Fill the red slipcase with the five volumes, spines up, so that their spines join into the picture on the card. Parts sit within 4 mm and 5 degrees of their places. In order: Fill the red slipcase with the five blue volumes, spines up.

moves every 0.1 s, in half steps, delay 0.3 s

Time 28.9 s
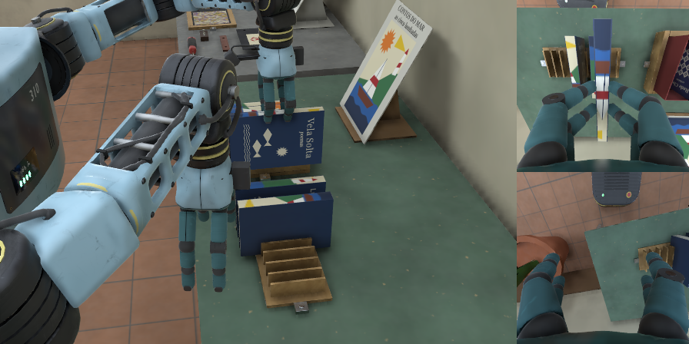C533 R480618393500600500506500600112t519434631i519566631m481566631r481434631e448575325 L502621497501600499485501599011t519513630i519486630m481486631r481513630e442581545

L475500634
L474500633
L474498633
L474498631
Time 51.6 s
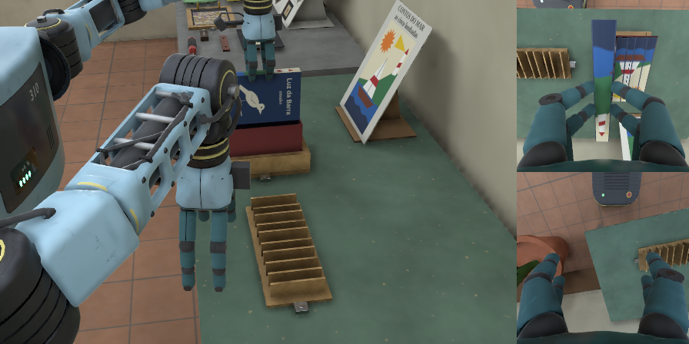C533 R480618393500600500506500600112t519434631i519566631m481566631r481434631e448575325 L496623542501600499485501599017t519517629i519483630m481483630r481517630e422586554

L493516515
L494520511
L497522506
L498518502
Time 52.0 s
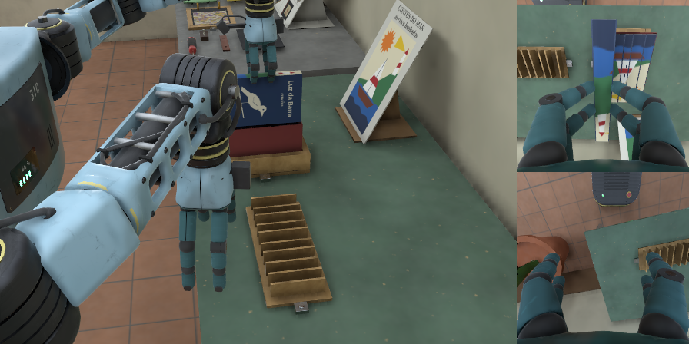C533 R480618393500600500506500600112t519434631i519566631m481566631r481434631e448575325 L496626545501600498485502599017t519517629i519483630m481483630r481517630e421587555

hold
L496500497
hold
hold
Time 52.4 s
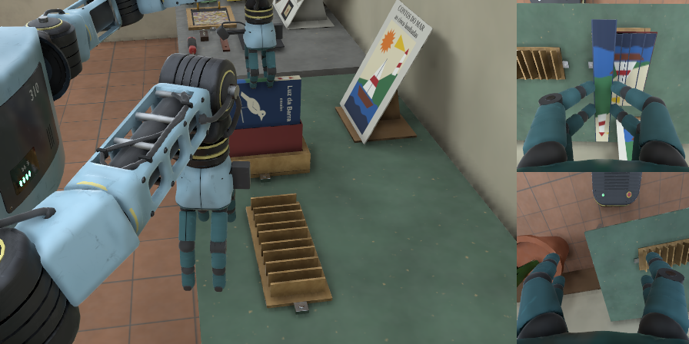C533 R480618393500600500506500600112t519434631i519566631m481566631r481434631e448575325 L496629547501600498485502599017t519517629i519483630m481483630r481516630e421587555

L498518498
L499540496
L499566496
L496578497
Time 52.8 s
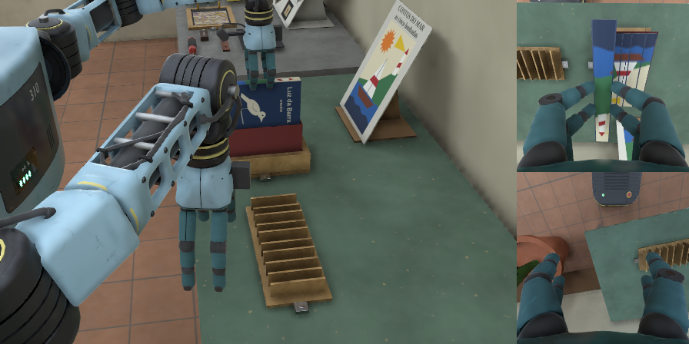C533 R480618393500600500506500600112t519434631i519566631m481566631r481434631e448575325 L496630546501600498485502599017t519517629i519483630m481483630r481517630e420587555

L496580497
L496572499
L496556497
L496538499
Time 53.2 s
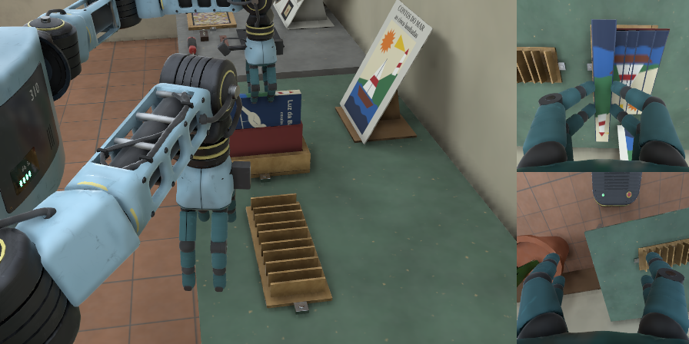C533 R480618393500600500506500600112t519434631i519566631m481566631r481434631e448575325 L496641546500600499485502599017t519517629i519483630m481483630r481517630e420589555

L496520497
hold
hold
L498496500
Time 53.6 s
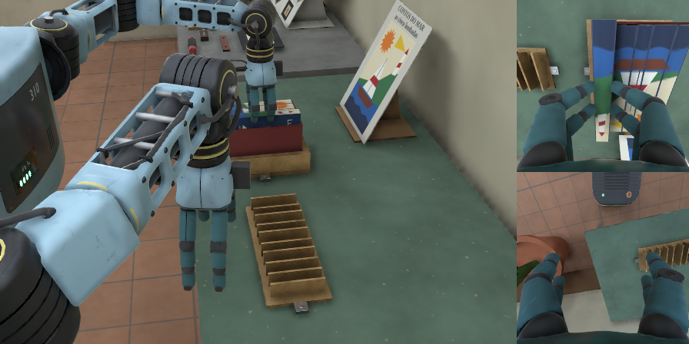C533 R480618393500600500506500600112t519434631i519566631m481566631r481434631e448575325 L496651546500600498485502599017t519517629i519483630m481483630r481517630e420590555

hold
L498498500t500482492i500531482m500532481r500469482
Lt500494498i500512496m500512496r500489496
Lt500501500i500499500m500499500r500501500
Lt500503500i500497500m500497500r500503500
Lt500504500i500495500m500495500r500505500
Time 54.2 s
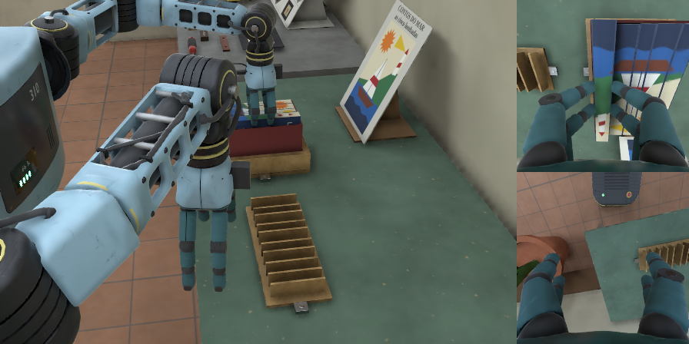C533 R480618393500600500506500600112t519434631i519566631m481566631r481434631e448575325 L496652546501600498485502599017t519517629i519483630m481483630r481517630e420590555

Lt500518500i500482500m500482500r500518500
Lt500525501i500474501m500475501r500526501
Li500478501r500522501
Lm500486500
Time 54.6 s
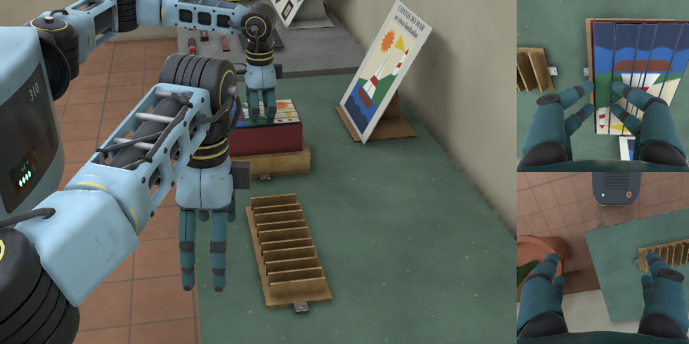C533 R480618393500600500506500600112t519434631i519566631m481566631r481434631e448575325 L496651546501600499485502599030t519524630i519477630m481477630r481523630e420590555

Li500494500r500506500
hold
Lt500501500
L498498498
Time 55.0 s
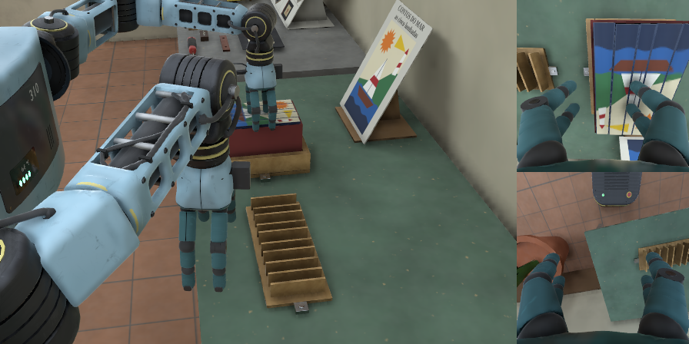C533 R480618393500600500506500600112t519434631i519566631m481566631r481434631e448575325 L496651546501600498485502599072t519544631i519456631m481456631r481544631e420590555

L498486498
L498470498
L497438491
L497410483
L496390465
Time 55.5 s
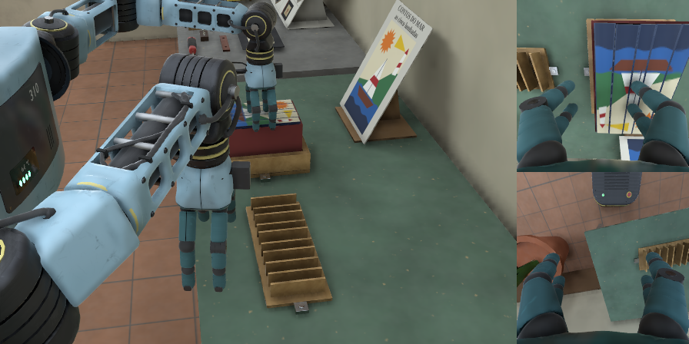C533 R480618393500600500506500600112t519434631i519566631m481566631r481434631e448575325 L496649546501600499485502599074t519545631i519455631m481455631r481545631e420590555

L496382449502500500500
L496380437
Re500502500 L497384435e538478488
L497408447502500502500
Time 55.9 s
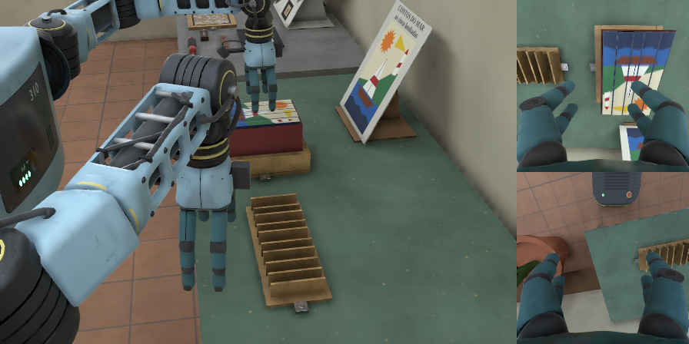C533 R480618393500600500506500600112t519434631i519566631m481566631r481434631e448575325 L496633541501600499485501599074t519545631i519455631m481455631r481545631e421588555

L496434463
L495466479
hold
L499496496
